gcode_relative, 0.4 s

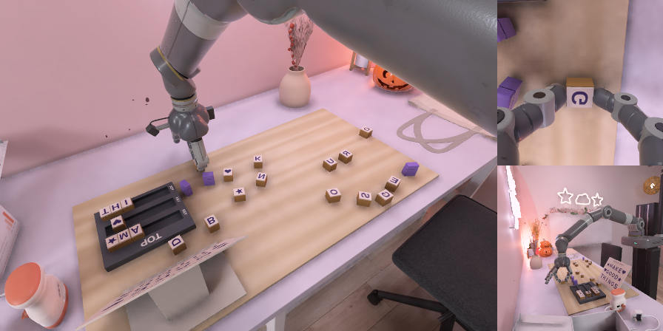R 789 -3 41, 5 -1 -100, 98 -21 5, 24, tips 0 -25 176, 30 113 166, 0 22 178, -30 115 165. Base. Camera 244 214 510, 61 -44 -66, -62 -78 -5

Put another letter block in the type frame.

G91 G1 X-2.4 Y7.7 Z30.1 A0.0 B0.0 C0.0 S9.1
M100 (index) 0.0 -2.3 2.0
M100 (ring) 0.0 -4.4 2.7
